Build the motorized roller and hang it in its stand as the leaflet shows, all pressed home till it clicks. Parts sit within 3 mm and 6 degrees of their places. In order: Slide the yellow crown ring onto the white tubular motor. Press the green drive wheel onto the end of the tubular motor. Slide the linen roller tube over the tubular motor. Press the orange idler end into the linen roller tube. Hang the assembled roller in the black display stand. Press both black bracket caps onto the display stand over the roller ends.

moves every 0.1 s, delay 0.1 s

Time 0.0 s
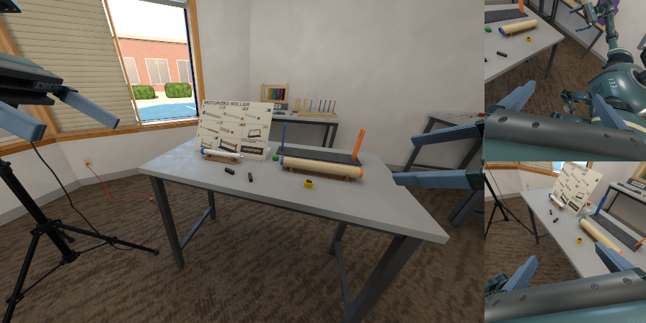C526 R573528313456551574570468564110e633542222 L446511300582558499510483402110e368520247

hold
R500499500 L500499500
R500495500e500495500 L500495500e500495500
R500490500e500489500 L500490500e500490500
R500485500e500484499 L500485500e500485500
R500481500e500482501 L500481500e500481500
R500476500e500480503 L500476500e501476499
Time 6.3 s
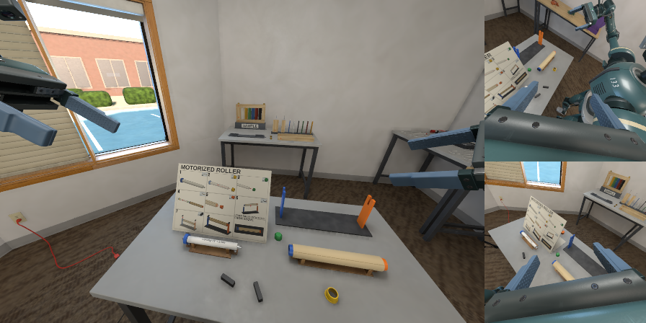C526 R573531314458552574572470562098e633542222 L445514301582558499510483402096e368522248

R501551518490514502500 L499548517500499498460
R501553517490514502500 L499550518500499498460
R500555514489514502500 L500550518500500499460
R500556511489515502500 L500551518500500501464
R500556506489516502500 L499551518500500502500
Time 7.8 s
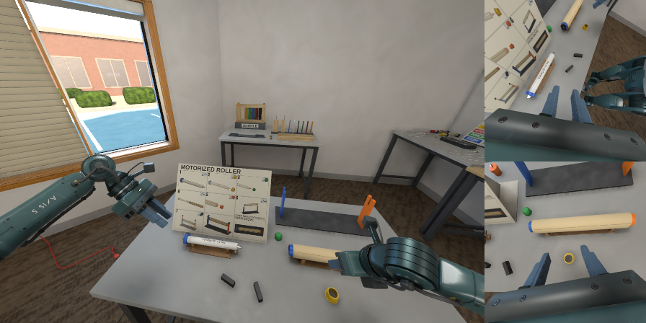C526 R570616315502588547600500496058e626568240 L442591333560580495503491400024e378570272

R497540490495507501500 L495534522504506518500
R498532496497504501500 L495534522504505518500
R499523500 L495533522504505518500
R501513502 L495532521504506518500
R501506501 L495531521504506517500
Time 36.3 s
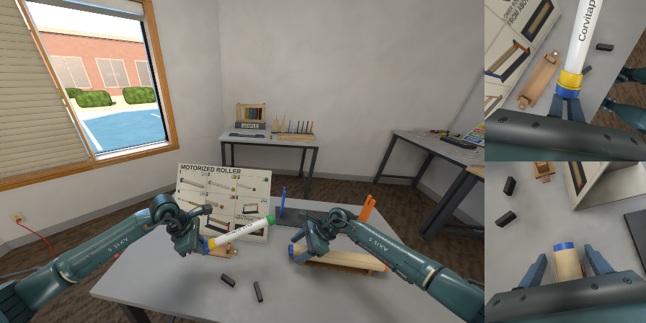C526 R547641344446584509517501599072e601582269 L467623332536593510517504402009e392587277

R500507500
hold
hold
R500499500500500500460
R500499500500500500460
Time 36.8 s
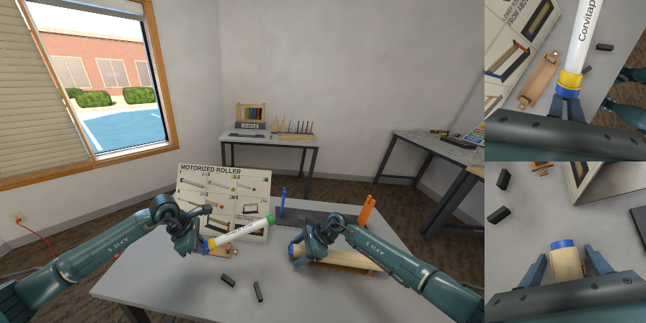C526 R547645344446584509517501599072e600583269 L467622332536593510517504402009e392587277

R500499500500500500460
R500500500500500500460
R500500500500500500460
R500500500500500500490
R500500500500500500490
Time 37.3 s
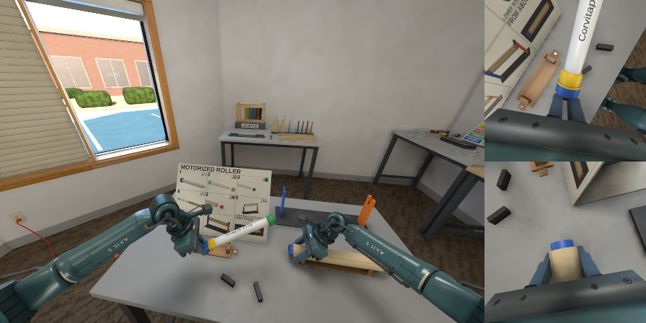C526 R547644344446584509517501599045e600583269 L467623332536593510517504402009e392587277

R500500500500500500490
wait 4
R500493500
R500483500
R499470500502499498500
R498461500505496496500
R496459500509493494500
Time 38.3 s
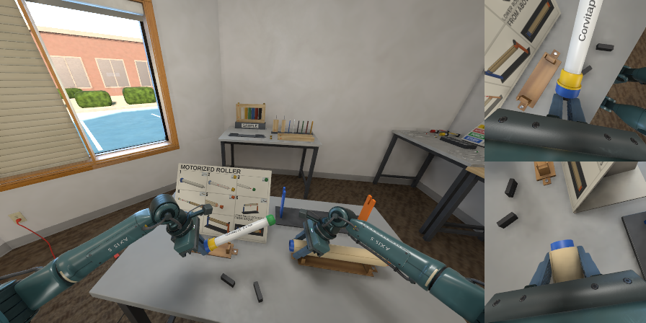C526 R546636344447584510516498599045e602581269 L467623332536593510517504402009e392587277

R495463501512491493500
R494466501514491492500
R494468501514491491500
R494469501514491491500
R494469501514490492500
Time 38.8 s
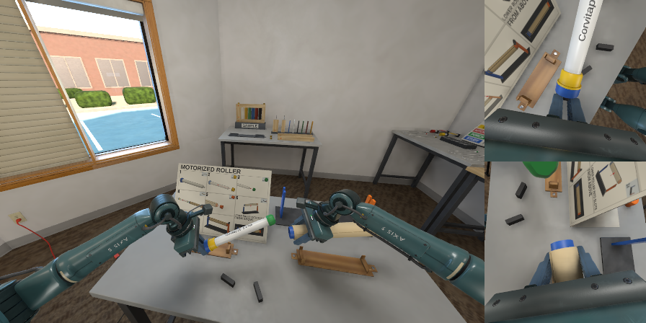C526 R544617344457587523499474597045e608573269 L467623332536593510517504402009e392587277

R494469501514490492500
R494469501514490491500
R493469501515490491500
R493470501514491492500
R490475501512492493500
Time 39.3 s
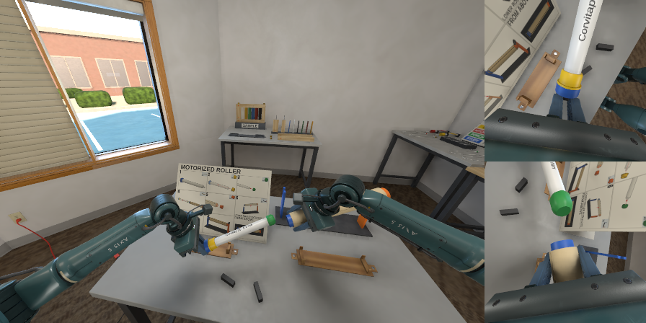C526 R540601345464585538476452584045e610567269 L467623332536593510517504402009e392587277

R487482500510493494500
R484491498507496496500
R485497498504498498500
R489500498
R494501499
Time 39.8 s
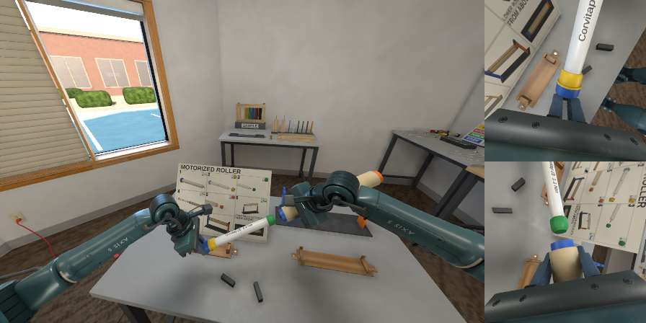C526 R533594345467582547466443575045e609564272 L467623332536593510517504402009e392587277

R498501499500500499500
hold
hold
hold
R496503501500499500500
R492507502500499501500
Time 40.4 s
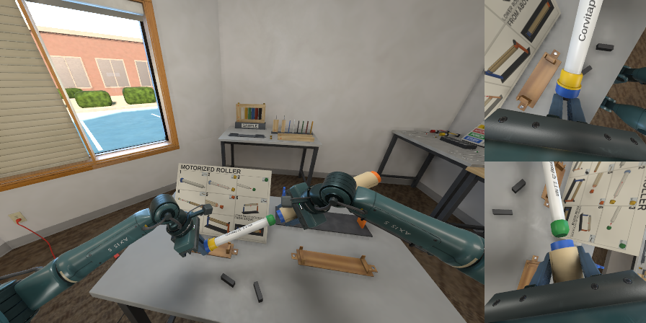C526 R532595345467582547466444575045e608565273 L467622332536593510517504402009e392587277

R489508501
R488506499 L501499500
R487505497 L505498501
R487505497 L510495502
R486505497 L522490503
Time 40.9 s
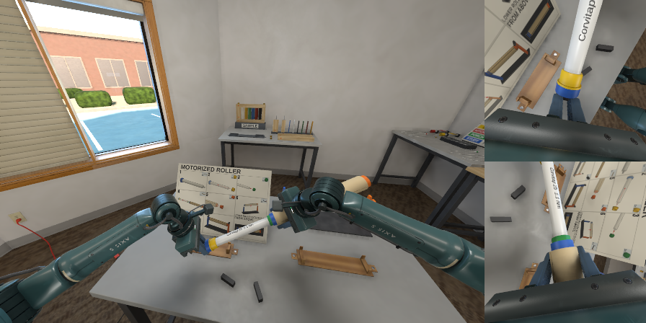C526 R526599345466582546466443575045e605567275 L468622332536593510517504402009e393587278

R484505497 L532486505
R482506496e490502507 L539484506
R482507496e490502507 L539484506500500498500
R484506497e491502506 L535485505
R487504497 L529487505
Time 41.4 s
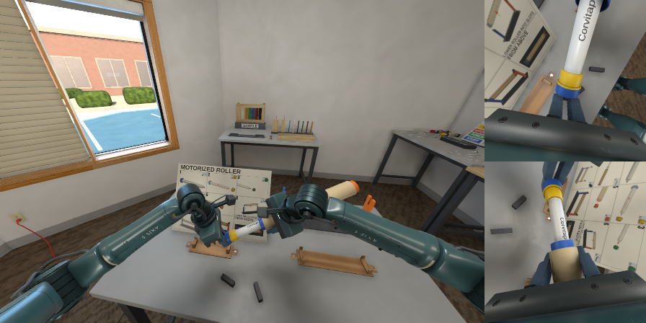C526 R517602343466582546466443575045e600569278 L486616335536593510518504402009e406589288

R490503498 L521490503
R493502499 L515493502e515502506
R496501499 L509496501
L504497501
hold
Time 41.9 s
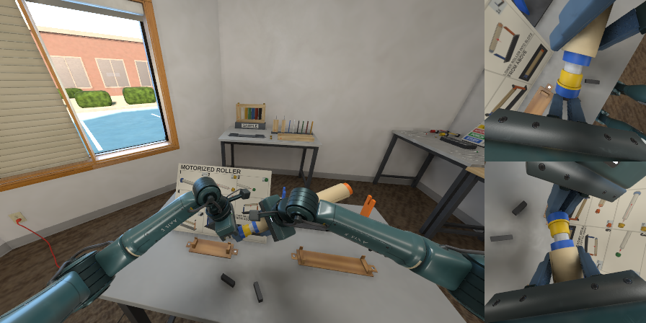C526 R513604342466582546466443575045e596570280 L494612336536593510518504402009e416589294

L501499500
R500500500
hold
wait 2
R497501500
R494502500500501500500
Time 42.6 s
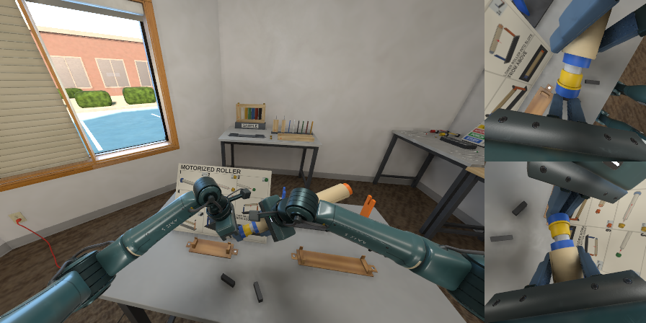C526 R513604342466582546466443575045e596570280 L495612337536593510517504402009e416589294

R492503499
R491503499
R493503499
R495502499
hold
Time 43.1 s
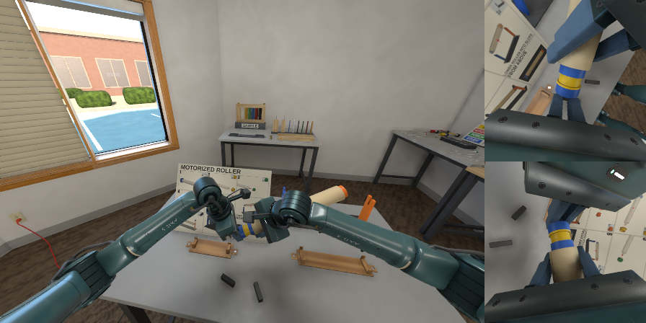C526 R509606342466582546467443575045e593572281 L495612337536593510518504402009e416589294

R499499499
hold
hold
R497501499
R493502499
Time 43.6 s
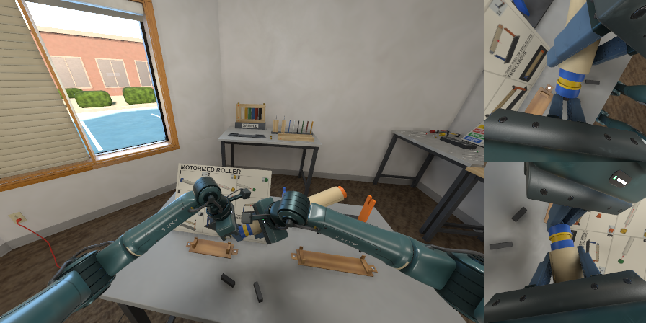C526 R508606342466582546467443575045e593572282 L495612337536593510517504402009e416589294

R492504499 L501498500
R493504500 L503498500501500498500
R492504499500499500500 L507496501501500497500
R490505499500499501500 L510494500
R489505498 L511493500501501496500
